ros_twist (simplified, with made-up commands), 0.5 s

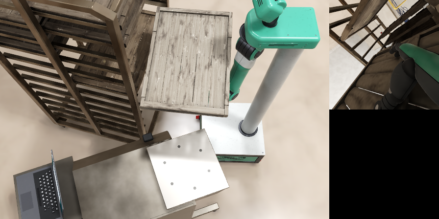R 386 -35 1290, -27 -93 27, 96 -29 -5, 119, tips 22 -45 130, 30 160 130, 5 161 131. Camera 434 1003 2758, 5 -43 -90, -100 -4 -4

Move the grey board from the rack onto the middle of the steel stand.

twist: {linear: {x: 0.008, y: 0.220, z: 0.042}, angular: {x: 0.01, y: 0.00, z: 0.28}}
gripper: {position: 0.119}
thumb: {thumb_x: 0.000, thumb_y: 0.000, thumb_z: 0.000}
index: {index_x: 0.000, index_y: 0.000, index_z: 0.000}
middle: {middle_x: 0.000, middle_y: 0.000, middle_z: 0.000}
